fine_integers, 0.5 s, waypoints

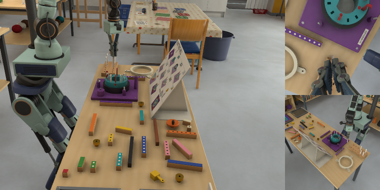R 351 139 165, 0 0 -100, -76 -64 0, 4. Base. Camera 488 -1375 686, 2 89 -46, 100 0 4
35143,13863,16518,-28476,13234,64,379,0,0,0

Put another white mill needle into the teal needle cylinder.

40848,3159,18394,-31004,5020,46,0,-5,-18,-1
